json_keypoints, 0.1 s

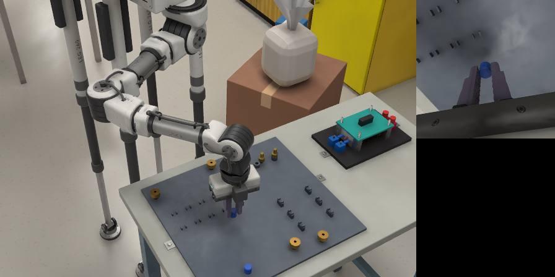R 687 -253 50, 0 0 -100, 41 91 0, 17. Base. Camera 1258 -885 1038, -54 52 -66, 70 72 0
{"arm": {"points": [687.0, -253.2, 169.8, 679.5, -270.1, 49.7, 694.9, -236.0, 49.8]}, "base": [0.0, 0.0, 0.000]}

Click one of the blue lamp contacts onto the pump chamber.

{"arm": {"points": [691.9, -196.4, 177.8, 687.3, -206.5, 57.8, 695.3, -187.6, 57.7]}, "base": [-0.1, 0.0, 0.000]}
